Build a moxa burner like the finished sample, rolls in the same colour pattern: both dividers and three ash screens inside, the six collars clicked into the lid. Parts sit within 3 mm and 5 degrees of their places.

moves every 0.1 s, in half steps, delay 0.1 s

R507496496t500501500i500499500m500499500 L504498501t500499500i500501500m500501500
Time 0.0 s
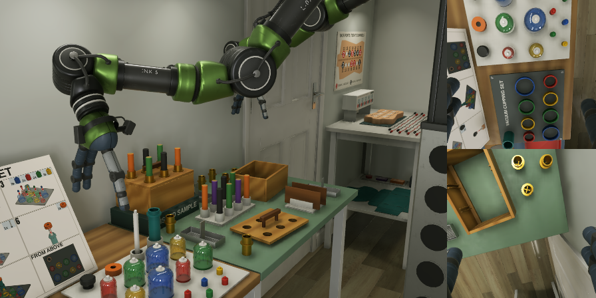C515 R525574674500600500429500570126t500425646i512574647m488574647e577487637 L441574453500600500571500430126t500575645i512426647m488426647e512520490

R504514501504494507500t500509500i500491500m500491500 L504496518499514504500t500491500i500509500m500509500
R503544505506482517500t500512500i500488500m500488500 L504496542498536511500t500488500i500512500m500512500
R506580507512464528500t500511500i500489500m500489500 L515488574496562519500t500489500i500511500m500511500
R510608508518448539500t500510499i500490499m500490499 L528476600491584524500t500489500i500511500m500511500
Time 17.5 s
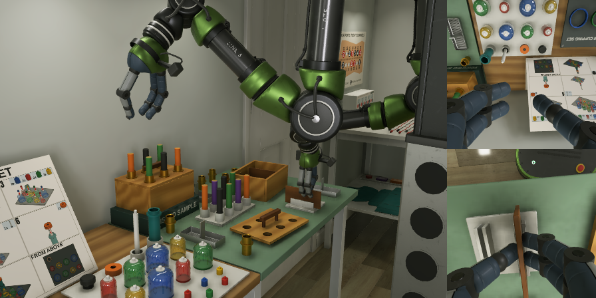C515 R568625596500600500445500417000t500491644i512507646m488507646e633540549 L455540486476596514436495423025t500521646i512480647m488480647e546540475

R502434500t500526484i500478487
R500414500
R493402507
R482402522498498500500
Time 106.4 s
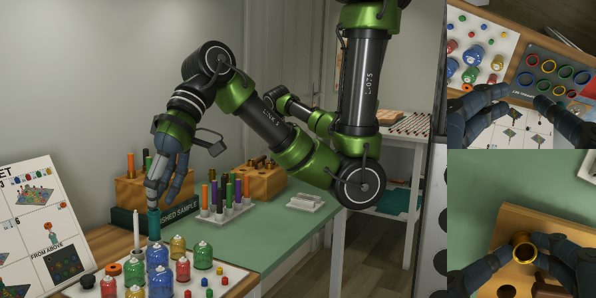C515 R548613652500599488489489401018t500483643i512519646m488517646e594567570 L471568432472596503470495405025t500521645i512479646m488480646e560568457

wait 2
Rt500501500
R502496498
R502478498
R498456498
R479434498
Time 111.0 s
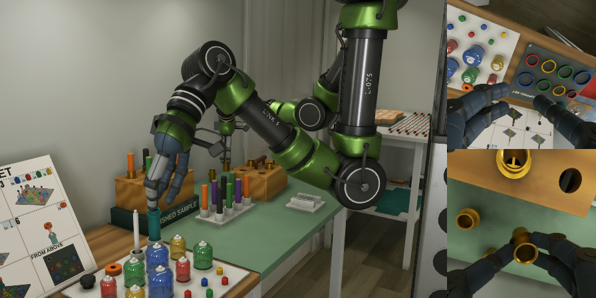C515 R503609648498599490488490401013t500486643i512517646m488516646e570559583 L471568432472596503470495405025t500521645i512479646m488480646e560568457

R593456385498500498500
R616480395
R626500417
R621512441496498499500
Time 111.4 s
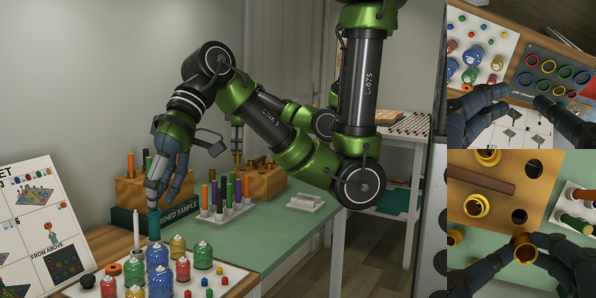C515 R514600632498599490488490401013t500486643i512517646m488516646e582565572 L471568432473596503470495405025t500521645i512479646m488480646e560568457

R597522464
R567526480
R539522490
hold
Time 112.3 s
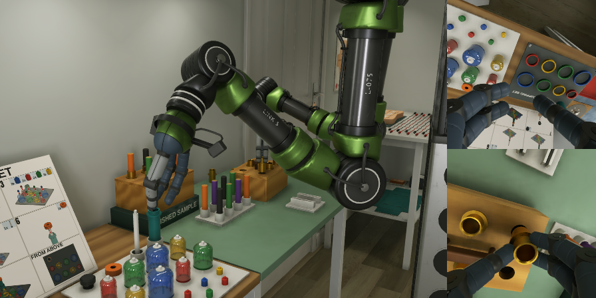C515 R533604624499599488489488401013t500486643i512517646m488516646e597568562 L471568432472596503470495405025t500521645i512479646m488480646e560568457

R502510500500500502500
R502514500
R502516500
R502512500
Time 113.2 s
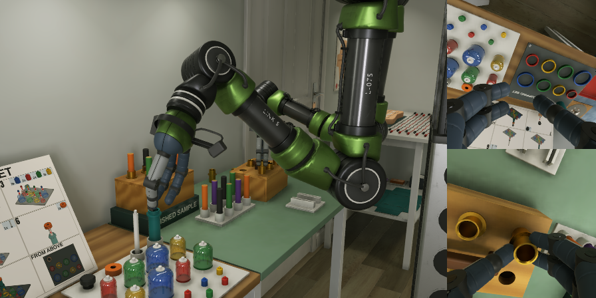C515 R533607624498599488489488401013t500486643i512517646m488516646e598568561 L471568432472596503470495405025t500521645i512479646m488480646e560568457

R502500500
R502512500
R502526500
R502536500
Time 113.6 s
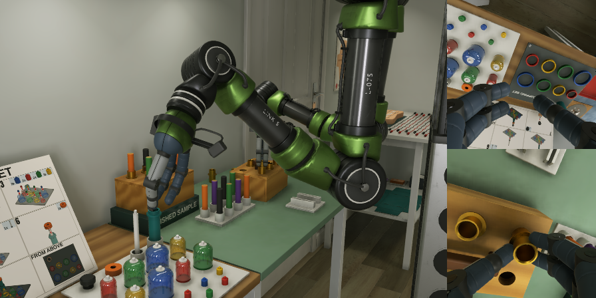C515 R533608624498599488489488401013t500486643i512516646m488516646e598568561 L471568432472596503470495405025t500521645i512479646m488480646e560568457

R502538500
R502534500
R502530500
R502526500
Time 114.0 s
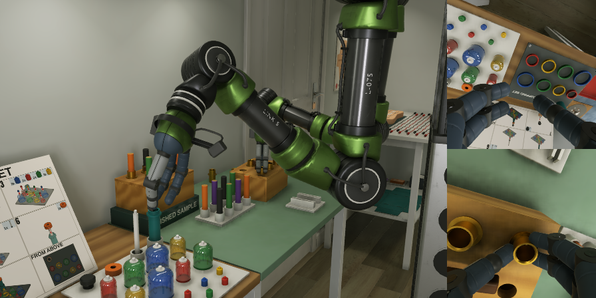C515 R533613624498599488489488401013t500486643i512516646m488516646e599568561 L471568432472596503470495405025t500521645i512479646m488480646e560568457

R502532500
R502534500t500533478i500471485m500470484
R502530500
R502518500
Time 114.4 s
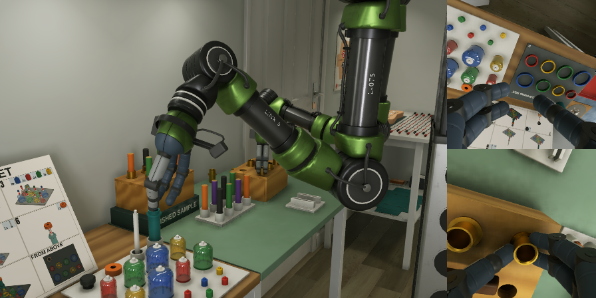C515 R533613624497599489489489401013t500486643i512517645m488516646e599568561 L472568431472596504470495405025t500521645i512479646m488480646e560568457

R502506500
R502498500
R502494498
R502492498
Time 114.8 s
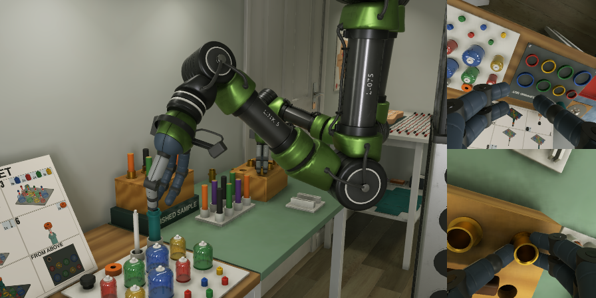C515 R533613624498599488489488401013t500486643i512517645m488516645e599568561 L471568432472596503470495405025t500521645i512479646m488480646e560568457

hold
hold
hold
R502496500
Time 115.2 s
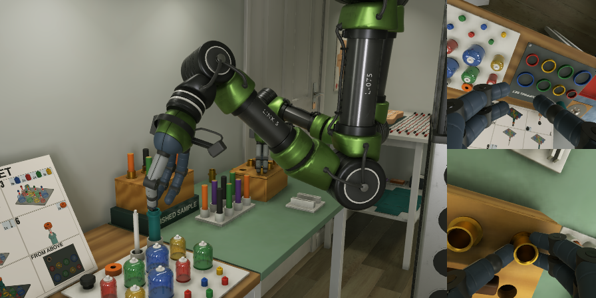C515 R533613624498599488489488401013t500486643i512517645m488516645e599568561 L471568432472596503470495405025t500521645i512479646m488480646e560568457

hold
Rt500526486i500477490m500476490
R502500500t500509496i500492497m500492497
R502504500t500499500i500501500m500501500
Rt500498500i500502500m500502500
Rt500497500i500503500m500503500
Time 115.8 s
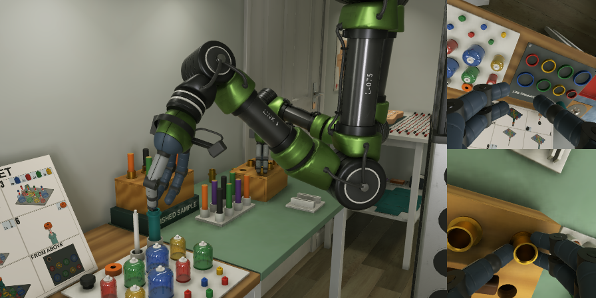C515 R533613624498599488489488401017t500484643i512519646m488518646e599568561 L471568432472596503470495405025t500521645i512479646m488480646e560568457

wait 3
Rm500501500
R502496500
R502476500
R500452500t500499500m500501500
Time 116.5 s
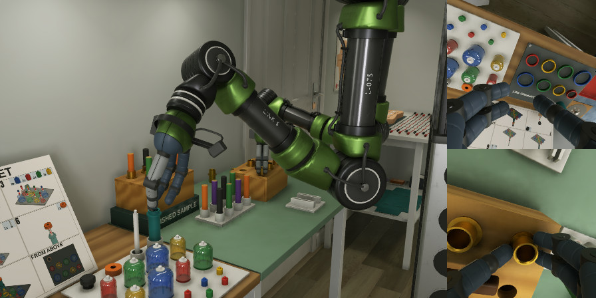C515 R533613624498599488489488401022t500482643i512521646m488520646e599568561 L471568432472596503470495405025t500521645i512479646m488480646e560568457

R495424505t500497501i500501500m500501500
R487412515t500494502i500502501m500503501
R457434541502500500500i500503501
R427470572
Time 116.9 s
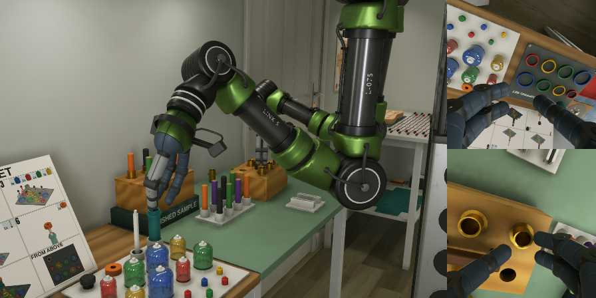C515 R532604625498599488489488401025t500480644i512522646m488521646e597568562 L471568432472596503470495405025t500521645i512479646m488480646e560568457

R403506595t500498501m500501500
R391526608500502500500
R388538610
R389546608502502500500t500499500
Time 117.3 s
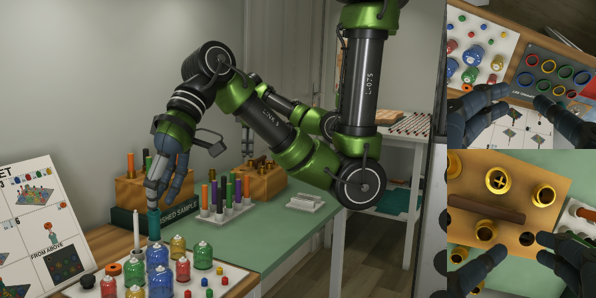C515 R519602637499599489489489401031t500476645i512524647m488523647e583565573 L471568432473596503470495405025t500521645i512479646m488480646e560568457

R391554606
R396558601
R404558593
R418556580
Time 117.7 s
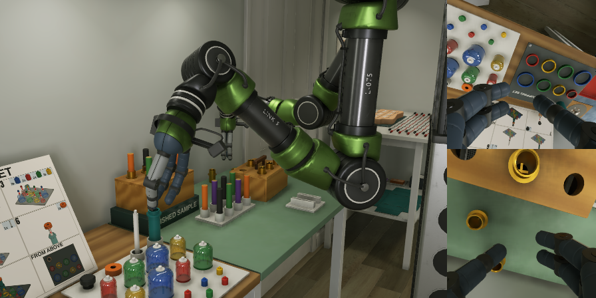C515 R502610654500599489488489401032t500475645i512524647m488523647e566556588 L471568432472596503470495405025t500521645i512479646m488480646e560568457

R440550557
R462544536
R481530518
hold
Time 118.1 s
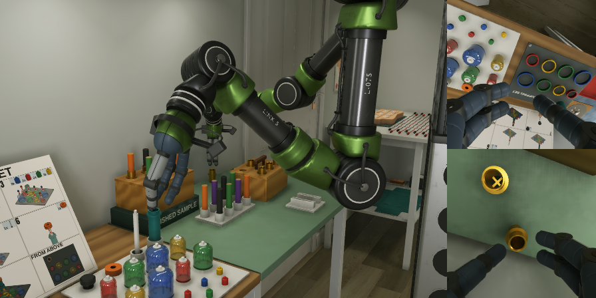C515 R490619665499599489488489401032t500475645i512524647m488524647e554544599 L471568432473596503470495405025t500521645i512479646m488480646e560568457

hold
hold
hold
hold
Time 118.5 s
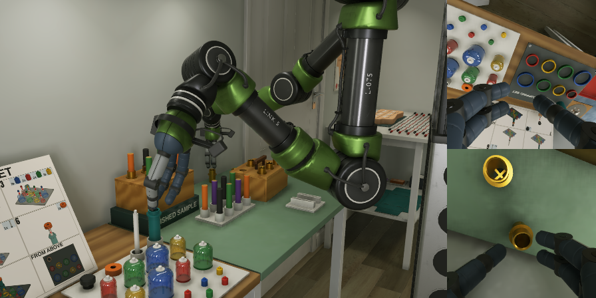C515 R489621666499599489488489401032t500475645i512524647m488524647e552542600 L472568432472596503470495405025t500521645i512479646m488480646e560568457

R502514498
R502528498
R502536498
R502534500t500504500i500495500m500495500
R502524500502500502500t500512500i500489500m500489500
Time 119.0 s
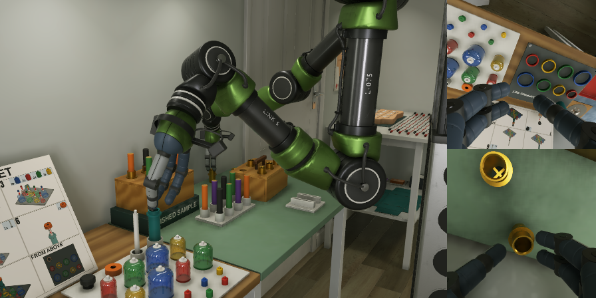C515 R489624666499599489488489401032t500475645i512524647m488524647e551541601 L471568432472596503470495405025t500521645i512479646m488480646e560568457

R502516498t500510497i500492498m500492498
Rt500502500i500497500m500497500
Rt500506498i500494498m500495498
Rt500521491i500482493m500483493
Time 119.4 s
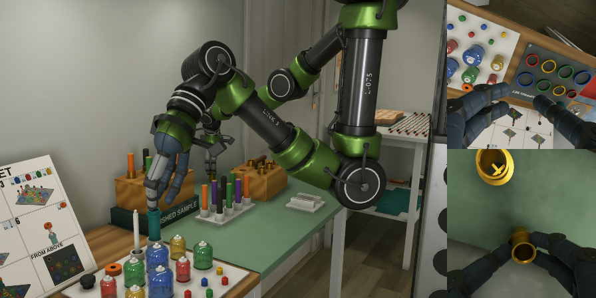C515 R489628666498599490488490401018t500482644i512517646m488517646e550539602 L471568432472596503470495405025t500521645i512479646m488480646e560568457

Rt500534481i500472487m500472487
Rt500536477i500468484m500470485
hold
R504496499i500468483
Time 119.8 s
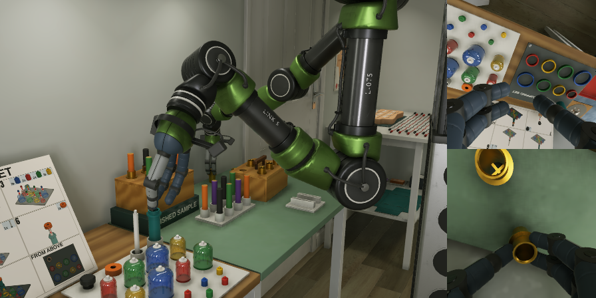C515 R489628666498600490488490401013t500486643i512517646m488514646e550539602 L471568432472596503470495405025t500521645i512479646m488480646e560568457

R506476499t500533479
R512452498500502500500
R538426494500504500500
R569410490500506500500
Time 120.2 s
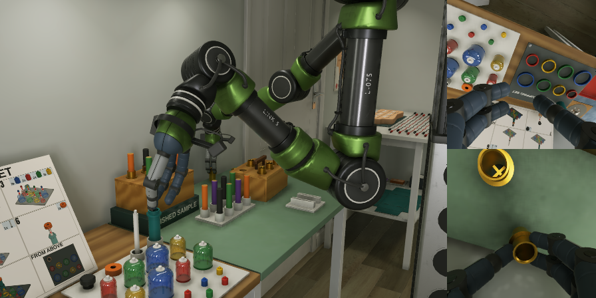C515 R489625666498600490488490401013t500486643i512517646m488514646e552541601 L471568432473596503470495405025t500521645i512479646m488480646e560568457

R605402485498508500500
R631400482498510500500
R649408478498510500500
R657418479498512500500
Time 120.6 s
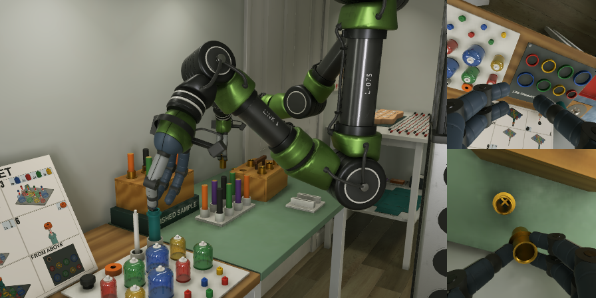C515 R502611664498600490484490402013t500486643i512517646m488514645e564552594 L471568432472596503470495405025t500521645i512479646m488480646e560568457

R651440480498512500500
R637462481498510498500
R599494486498508498500
R561520490
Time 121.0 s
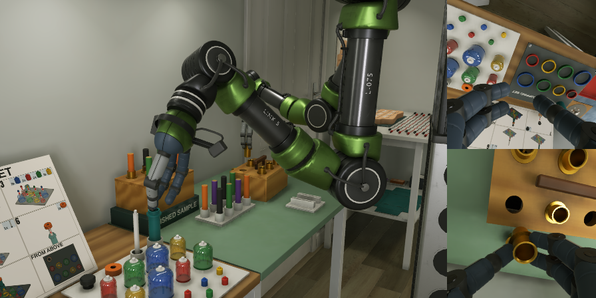C515 R525601662496599490478489403013t500486643i512517646m488514645e578561586 L472568432472596503470495405025t500521645i512479646m488480646e560568457

R527524494
R512518498
hold
hold
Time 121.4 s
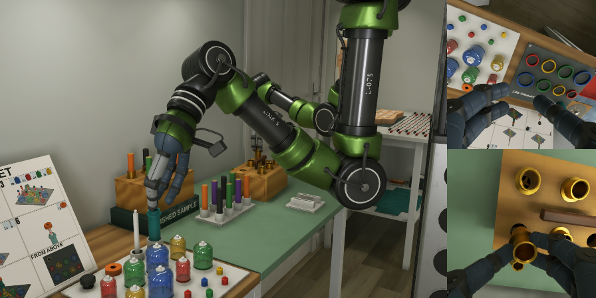C515 R532604661497599489476489403013t500486643i512517646m488514645e582562583 L471568432472596503470495405025t500521645i512479646m488480646e560568457

hold
hold
R502502500502500498500
R500508500501500496500
R500512500
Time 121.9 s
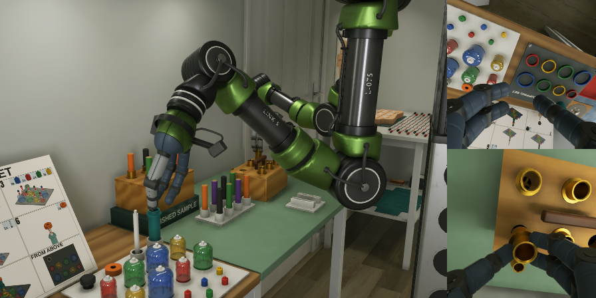C515 R532604661497599489476489404013t500486643i512517646m488514645e583563583 L472568432472596503470495405025t500521645i512479646m488480646e560568457

R500516500
hold
hold
R502502498
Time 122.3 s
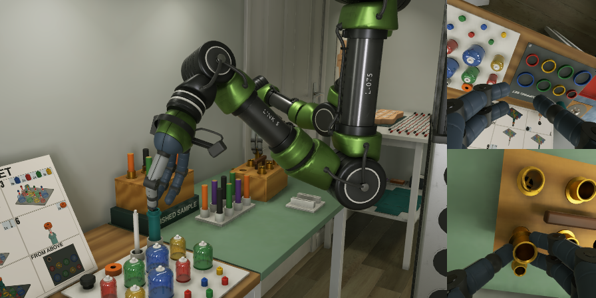C515 R532606661499599490476490403013t500486643i512517646m488514645e582562583 L471568432472596503470495405025t500521645i512479646m488480646e560568457

Rt500532480i500467482
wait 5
R502498498
hold
hold
R502512498
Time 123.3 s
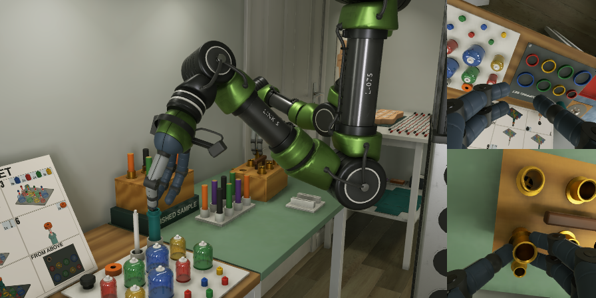C515 R532607661499599490476490403013t500486643i512516646m488514645e582562583 L471568432472596503470495405025t500521645i512479646m488480646e560568457

R502524498
R502536498
R502538500
R502534500
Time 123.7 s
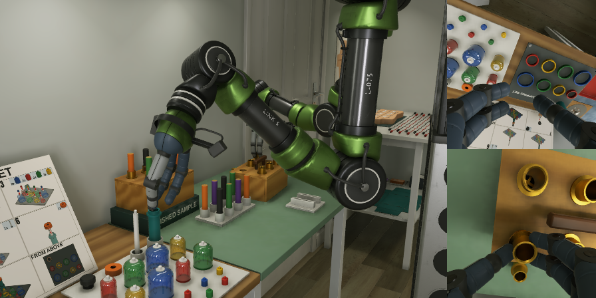C515 R532611660499599490476490403013t500486643i512516646m488514645e582563583 L471568432472596503470495405025t500521645i512479646m488480646e560568457

R502530500500500500500
R502526500
R502530498
R502532498t500534478i500469484
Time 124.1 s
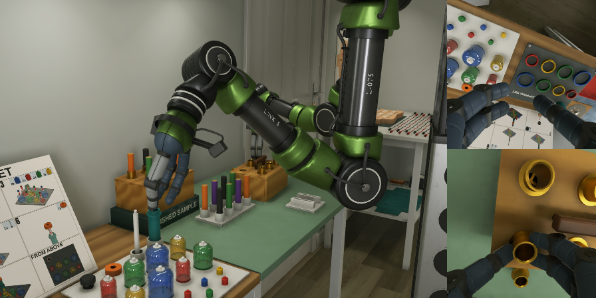C515 R532613661499599490476490403013t500486643i512516646m488514645e583562583 L472568431472596503470495405025t500521645i512479646m488480646e560568457

R502528498
R502516498
R502504498
R502498498
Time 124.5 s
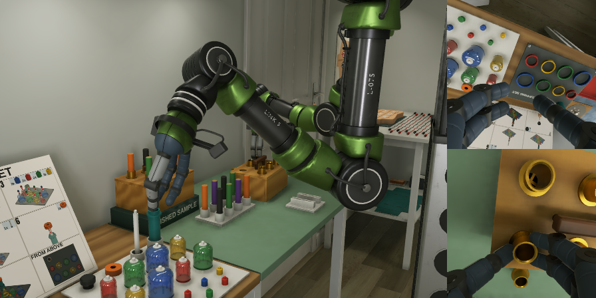C515 R532613661498599490476490403013t500486643i512517646m488514645e582562583 L472568431472596504470495405025t500521645i512479646m488480646e560568457

R502492498
hold
hold
hold
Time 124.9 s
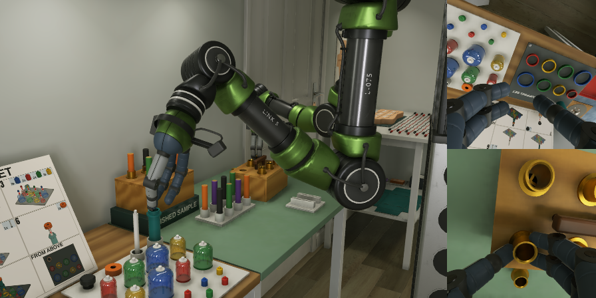C515 R532613661499599489476489403013t500486643i512517646m488514645e583563582 L471568432472596503470495405025t500521645i512479646m488480646e560568457

hold
hold
hold
R502500500t500526485i500476489m500478489
R502502500t500510496i500491497m500492497
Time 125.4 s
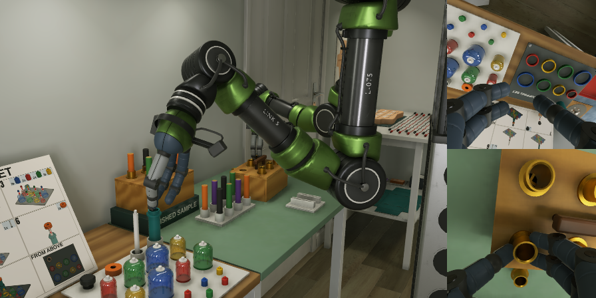C515 R532613661499599490476490403013t500486643i512517646m488514646e583563582 L471568432472596503470495405025t500521645i512479646m488480646e560568457

Rt500499500i500501500m500501500
Rt500498500i500502500m500502500
Rt500497500i500503500m500503500
Rt500497500i500503500m500503500
hold
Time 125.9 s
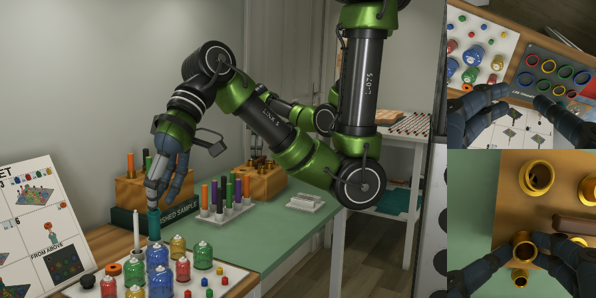C515 R532613661499599490476490403019t500482644i512520646m488517646e583563582 L471568432472596503470495405025t500521645i512479646m488480646e560568457

Rt500499500i500502500m500502500
R502496498i500501500
R502476498
R498456498t500499500m500502500
R479446506t500497501m500503500
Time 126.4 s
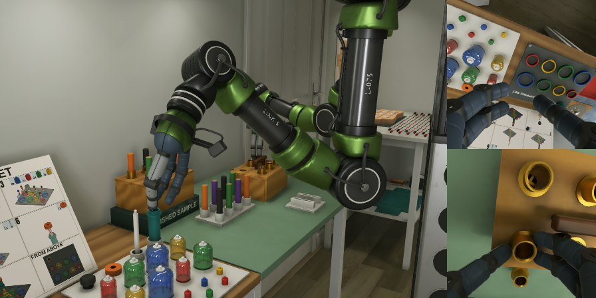C515 R532612660499599489476490403023t500481644i512522647m488520646e583563582 L471568432472596503470495405025t500521645i512479646m488480646e560568457

R456452513t500495501i500502500m500504500
R426490525500500502500
R406530531500502502500t500497501
R404562532t500498501
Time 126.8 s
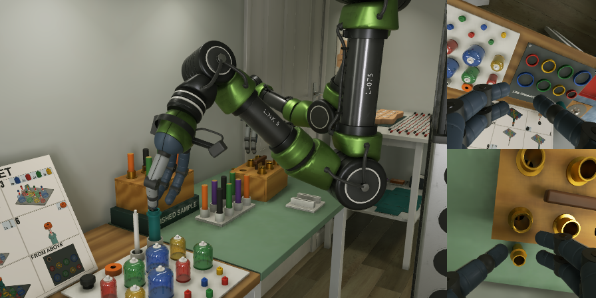C515 R525606663498599490476490403030t500477645i512524647m488523646e579561586 L472568432472596503470495405025t500521645i512479646m488480646e560568457

R416572527
R440568518
R465556509
R484536503m500500501
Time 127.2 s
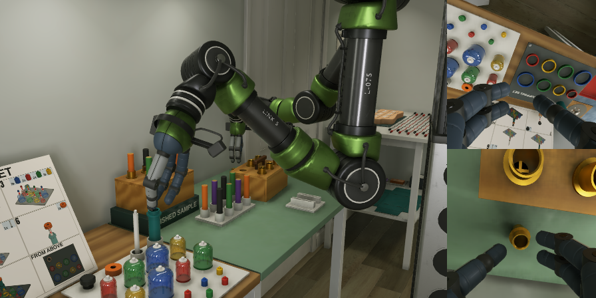C515 R512617667498599489475489404032t500475645i512524647m488524646e569555593 L471568432473596503470495405025t500521645i512479646m488480646e560568457

R494518499502500502500
R498506500
hold
hold
